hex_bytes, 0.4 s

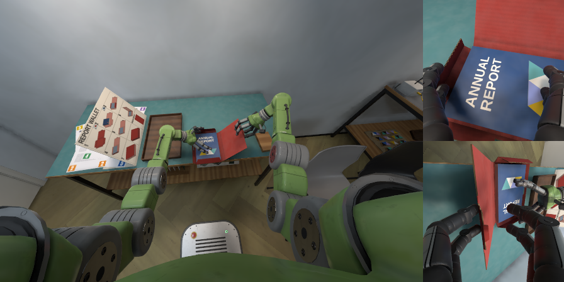R 167 635 501, -61 79 -7, -79 -61 -8, 40, tips 19 -28 147, 18 28 147, -18 28 147, -18 -28 147. L -42 739 526, 75 60 27, 31 4 -95, 126, tips 18 82 142, 18 -81 142, -18 -81 142, -18 86 139. Base. Head -5 55. Camera 780, 0 82 57, 100 0 0

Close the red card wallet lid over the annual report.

7FC7FF803800800800AF98008008008008008008008008008008008007F178784D7D57F37EA0008008517C68007B37C88007A27B380085D7C2800800800800800
